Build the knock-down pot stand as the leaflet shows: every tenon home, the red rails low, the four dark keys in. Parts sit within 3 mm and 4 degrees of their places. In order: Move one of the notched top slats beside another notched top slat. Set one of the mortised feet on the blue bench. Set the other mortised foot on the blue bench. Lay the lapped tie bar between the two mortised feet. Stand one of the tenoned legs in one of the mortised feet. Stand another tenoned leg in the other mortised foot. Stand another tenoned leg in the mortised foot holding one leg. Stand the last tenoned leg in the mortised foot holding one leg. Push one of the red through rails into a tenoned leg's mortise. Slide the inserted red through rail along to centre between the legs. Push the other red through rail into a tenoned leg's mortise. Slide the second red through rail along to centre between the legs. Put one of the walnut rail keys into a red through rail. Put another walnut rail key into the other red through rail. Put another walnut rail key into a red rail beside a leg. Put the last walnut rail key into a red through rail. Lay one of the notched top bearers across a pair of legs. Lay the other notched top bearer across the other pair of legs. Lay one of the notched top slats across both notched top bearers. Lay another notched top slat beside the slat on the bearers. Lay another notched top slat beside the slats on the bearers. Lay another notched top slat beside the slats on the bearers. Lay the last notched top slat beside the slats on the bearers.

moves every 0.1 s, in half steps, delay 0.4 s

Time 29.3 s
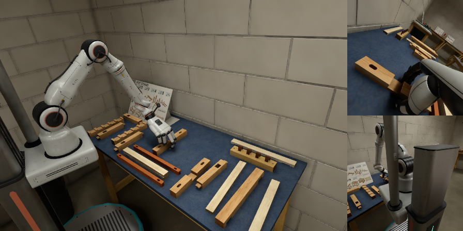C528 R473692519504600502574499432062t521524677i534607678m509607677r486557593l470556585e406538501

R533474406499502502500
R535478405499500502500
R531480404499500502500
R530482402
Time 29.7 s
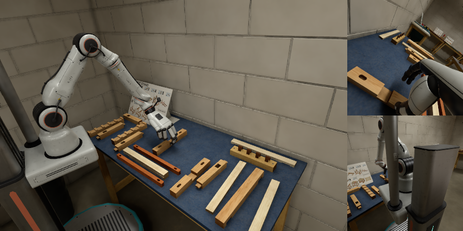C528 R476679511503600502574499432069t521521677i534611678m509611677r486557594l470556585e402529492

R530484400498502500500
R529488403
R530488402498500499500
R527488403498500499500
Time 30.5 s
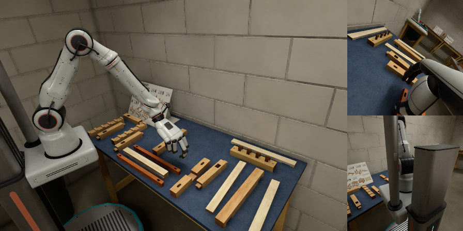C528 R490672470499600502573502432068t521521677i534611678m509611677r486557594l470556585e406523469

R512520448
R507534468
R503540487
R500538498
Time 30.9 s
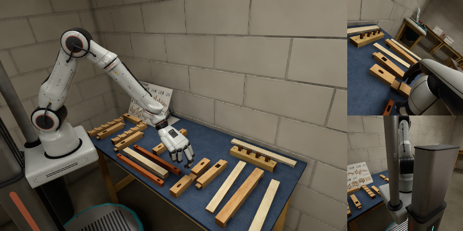C528 R496671450499600501574502433068t521521677i534611678m509611677r486557594l470556585e408523460

R499524502
hold
hold
R498498500
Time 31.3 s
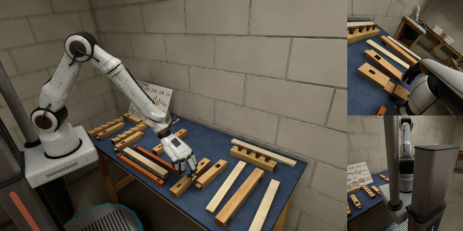C528 R498678441499600501574501433068t521521677i534611678m509611677r486557594l470556585e414527456

Rt500502500i500499501m500499501
Rt500506500i500495501m500496501
Ri500495500m500495500
Rt500505500i500493500m500494500
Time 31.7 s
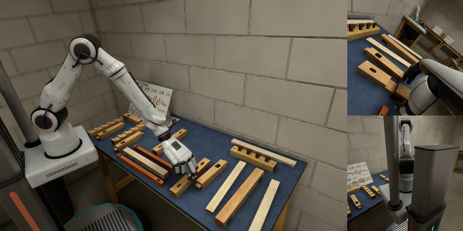C528 R498681442499600500574501432068t521521677i534611678m509611677r486557594l470556585e416529457

Rt500501500i500497500m500499500
Rt501511498i499493499m500494499r500500498l501500498
Rt500502500i500499500m500498500r499500500l501500500
R505506495t500508499i499495499m500494499r500500499l500500499
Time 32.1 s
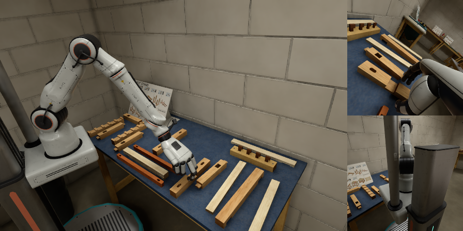C528 R498681442500600500574500432060t521526677i534607679m509608678r486557594l470556585e416529457

R514516489t499496500i500502500m500501500r500500501l500500501
R512524489t499497500
R503524495500500498500
R498522499
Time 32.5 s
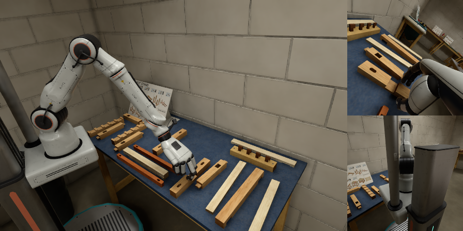C528 R498681442500600500574500432047t522533676i533601678m509602678r486557593l470556584e416529457

R498518500
R500510500
R498502500
hold
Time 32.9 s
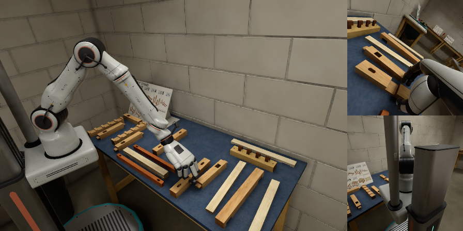C528 R500686440500600500574500432051t521530676i533602678m509603678r486557593l470556585e420532456

hold
Rt500501500i500499500m500499500
Rt500507500i500493500m500493500
Rt500512500i500489500m500489500
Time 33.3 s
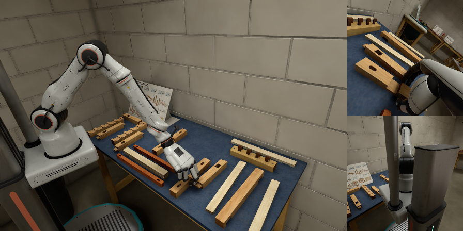C528 R500689440500600500574500432051t521530676i533602678m509603678r486557593l470556585e421534456

Rt500511500i500489500m500489500
Rt500499500i500501500m500501500
Rt501511497i499496498m500497498r500500498l500500498
Rt503525492i498490496m499491495r500500496l501500496
Rt504534489i498484495m499485494r500500496
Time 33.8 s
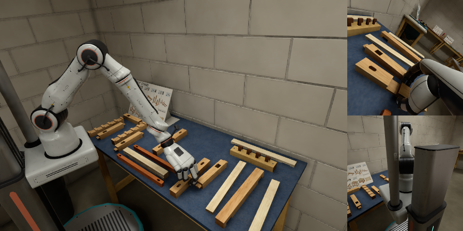C528 R500689440500600500574500432039t521536676i534597678m509597678r486557593l470556585e421534456

Rt503532489m499485494r500500496l501501496
Rt503533489i498481495m499483494r500500496l501501496
Rr500501496
Rr500501496l500501497
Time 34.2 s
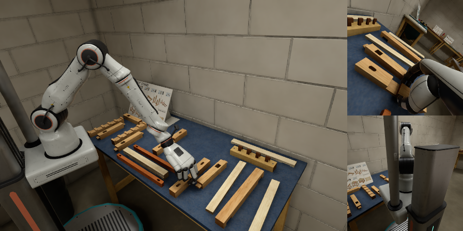C528 R500689440500600500574500432035t521539676i533595678m509595677r486557591l470556583e421534456

Ri498482495r499501496l500501497
hold
Rr499501497l500501497
hold
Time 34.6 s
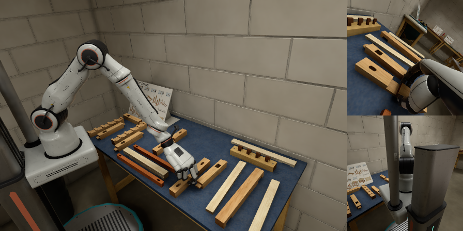C528 R500689440500600500574500432034t521540676i533595678m508594677r486557586l470557578e421534456

R496496501
Rr500502498l500501499
hold
hold
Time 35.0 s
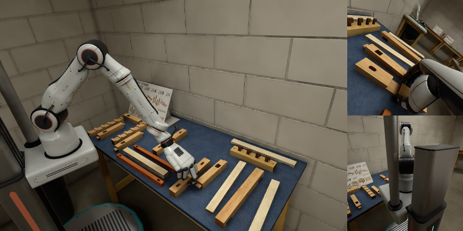C528 R500689440500600500574500432034t521539676i533594678m508594677r486558582l469558574e421534456

R498472500
R501448504
R516440523
R533446544500498500500
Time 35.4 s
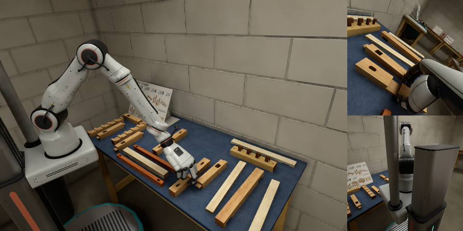C528 R500689440500600500574500432034t521539676i533594678m508594677r486560580l469560573e421534456

R550460564
R559476575
R559488577
R556494573
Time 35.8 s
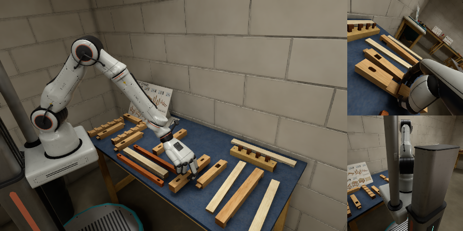C528 R501681442500600500574500432034t521539676i533594678m508594677r486560579l469560572e417530457

R548500565
R542506558501498498500
R531516544
R521528528
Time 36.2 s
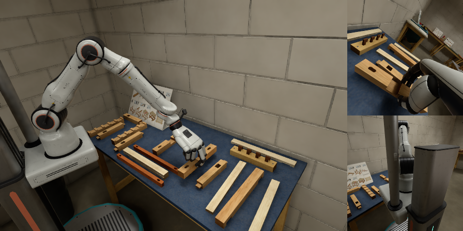C528 R513675457500600499574500433034t521539676i533594678m508594677r486560579l469560572e419533464

R509536512
R501532504
R498518499
hold
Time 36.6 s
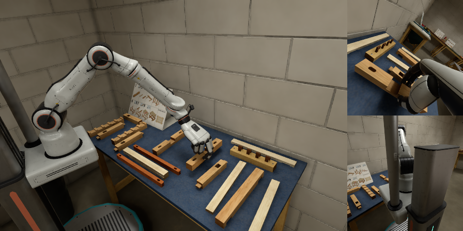C528 R523677470499600499574500433034t521539676i533594678m508594677r486560579l469560572e424540470

hold
hold
hold
R498502500501500498500
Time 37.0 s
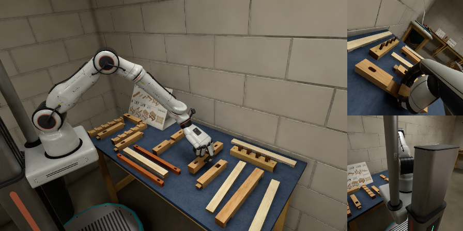C528 R524685472500600500575500433034t521539676i533594678m508594677r486560579l469560572e427545472

R498506499503500497500
R498510499503502497500
R498508499503502497500
R496506501503500497500
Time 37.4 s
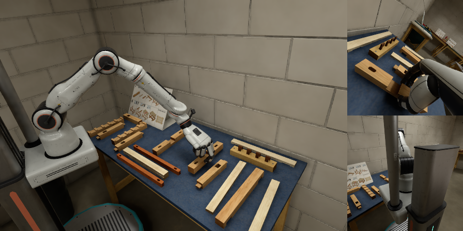C528 R524685471500600500574500433034t521539676i533594678m508594677r486560579l469560572e427545472

R498504499
R498504499
R498504499
R498504500
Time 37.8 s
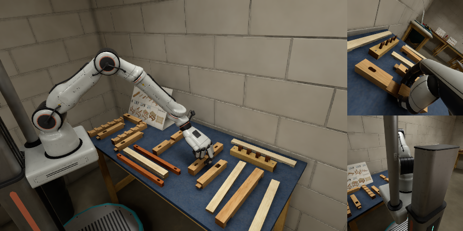C528 R524687471502600502574500433034t521539676i533594678m508594677r486560579l469560572e428546472

R498502500
hold
R498496500
hold
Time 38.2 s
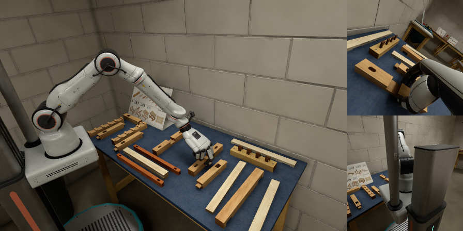C528 R524689471502600503574500433034t521539676i533594678m508594677r486560579l469560572e429546471

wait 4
R498498499t501519495i499490497m500491497
Rt500502500i500499500m500499500
Rt500499500i500501500m500501500
Rt500499500i500502500m500501500
R498500500t500499500i500502500m500502500
Rt500498500i500502500m500502500
Rt500493500i500506500m500507500r500498503l500499502
Rm500506500r500498509l501497507
Rr500498508l501498504
Rl501498506
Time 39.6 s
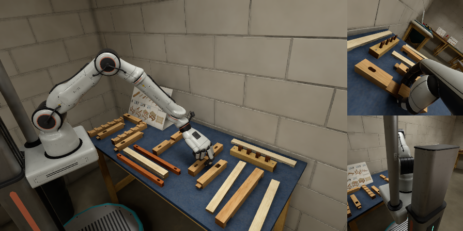C528 R524689471503600503574500433039t521537676i533597678m508597678r486560579l469560572e429546471

Rr500500503l501499506
Rr500500503
Rr500500503
Rr500500503l500500502
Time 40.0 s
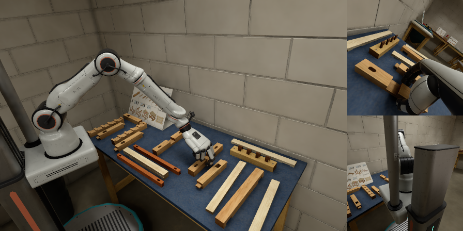C528 R524689471503600503574500433052t521530676i533603678m509603678r486558587l469557578e429546471

Rr500500503
R498486499t501498500i500502500m500502500
R498464499
R506446490
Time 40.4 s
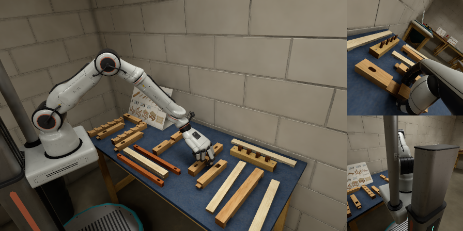C528 R524689471503600503574500433052t521530676i533603678m509603678r486557591l470556584e429546471

R517438475
R532444453499502502500
R544458434
R552472422499504502500
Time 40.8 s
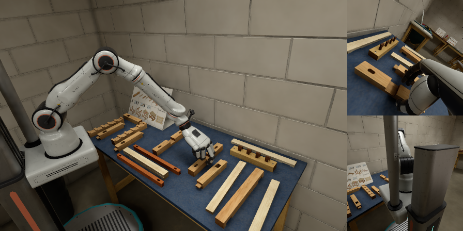C528 R524684471503600503574500433055t521528676i533605678m509605678r486557594l469556585e427544471

R554480415499504502500
R554484415
R554486413498502500500
R552488414
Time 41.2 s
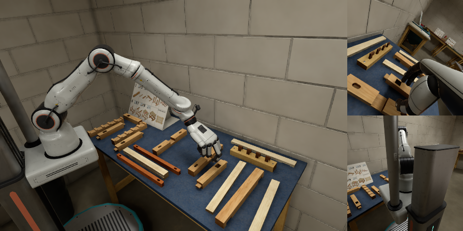C528 R532674460501600502573500432056t522528676i533605678m509605678r486557594l469556585e426541466

R550490414498500499500
R548492415
R544494418
R540500425
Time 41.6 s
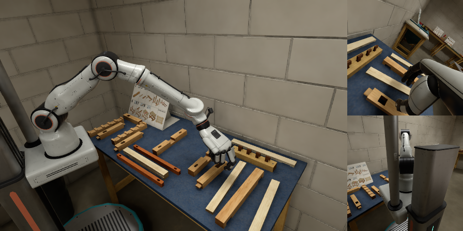C528 R544671442499600501572502431056t522528676i533605678m509605678r486557594l469556585e431547457

R533506433
R526516445
R516530463
R507540484
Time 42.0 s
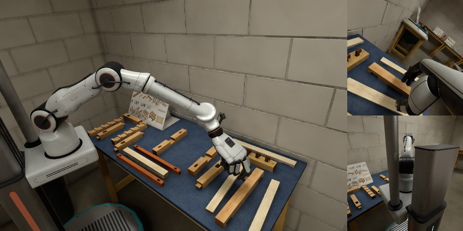C528 R554670424498600501572502431056t522528676i533605678m509605678r486557594l469556585e436556449

R501540496
R500530500
R499514502
hold
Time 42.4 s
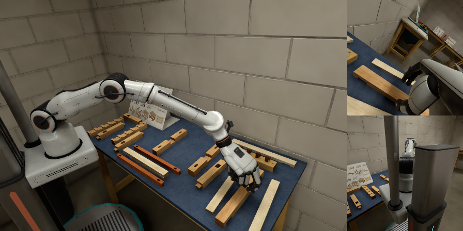C528 R560676413498600501572502431056t522528676i533605678m509605678r486557594l469556585e440566443

hold
R498496500500500498500
hold
hold
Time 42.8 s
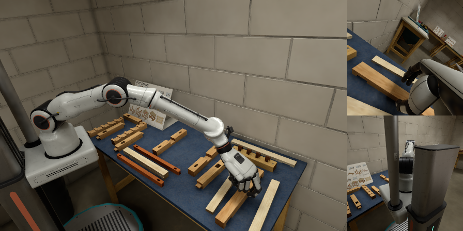C528 R560681413499600501572501431056t522528676i533605678m509605678r486557594l469556585e441570443

R496514501
R497530503
R499538502
R500530502
